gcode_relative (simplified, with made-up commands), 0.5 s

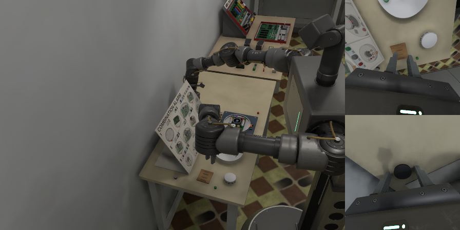R 595 -521 18, 10 14 -99, -80 60 0, 64. L 451 -32 109, 0 0 -100, -71 71 0, 26. Base. Camera 408 941 1227, 15 -75 -65, -99 -13 -9

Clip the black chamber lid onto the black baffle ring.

T1 G91 G1 X0.1 Y-0.1 Z-0.6 A0.4 B-0.3 C0.0 S36.4
